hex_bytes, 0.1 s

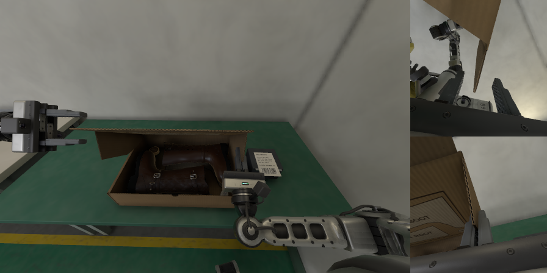R 111 330 293, 5 -25 97, 100 3 -5, 2. L -288 193 244, 100 0 -2, 2 -73 68, 50. Base. Head -12 42. Camera 525, 0 67 74, 100 0 0

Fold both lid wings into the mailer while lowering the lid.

8008008008057F97FDB96800800800800800800E7E800800800800800
